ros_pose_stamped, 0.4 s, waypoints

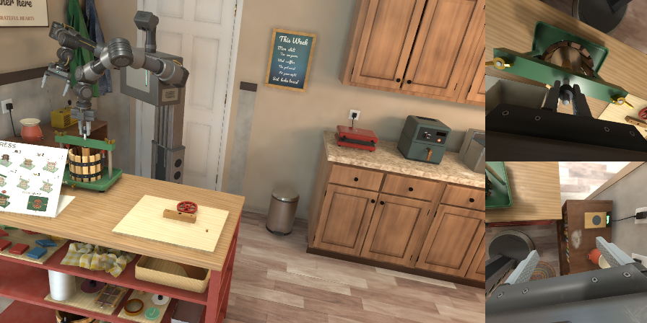R 446 -341 386, 33 -7 -94, 61 -75 27, 110. L 509 88 272, 0 0 -100, -62 79 0, 23. Base. Camera 1378 1687 908, -75 -54 -38, -62 78 13
right_pose: {position: {x: 0.4463, y: -0.3408, z: 0.3862}, orientation: {x: 0.923, y: 0.343, z: 0.146, w: 0.093}}
right_gripper: {position: 0.1100}
left_pose: {position: {x: 0.5087, y: 0.0877, z: 0.2724}, orientation: {x: 0.326, y: -0.945, z: 0.001, w: 0.000}}
left_gripper: {position: 0.0231}
base: {forward: 0.0000, left: 0.0000, turn_left: 0.000}

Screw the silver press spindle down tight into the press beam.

right_pose: {position: {x: 0.4460, y: -0.3400, z: 0.3870}, orientation: {x: 0.923, y: 0.343, z: 0.146, w: 0.093}}
left_pose: {position: {x: 0.5085, y: 0.0891, z: 0.2725}, orientation: {x: 0.325, y: -0.946, z: 0.001, w: 0.000}}
left_gripper: {position: 0.0441}
base: {forward: 0.0000, left: 0.0000, turn_left: -0.001}
